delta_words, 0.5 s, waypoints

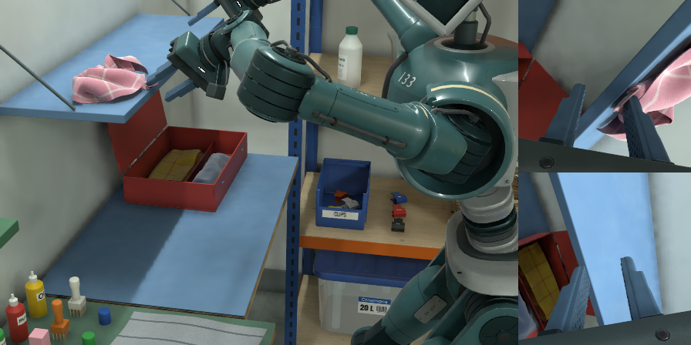R -121 360 1472, -80 58 15, -57 -82 10, 32. L -179 420 1273, -76 57 31, -65 -72 -27, 37. Base. Camera 799, 0 42 91, 100 0 0

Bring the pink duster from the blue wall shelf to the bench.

R right 0 L left 4 up 2 near 2 tipright 1 close 12 B500500500
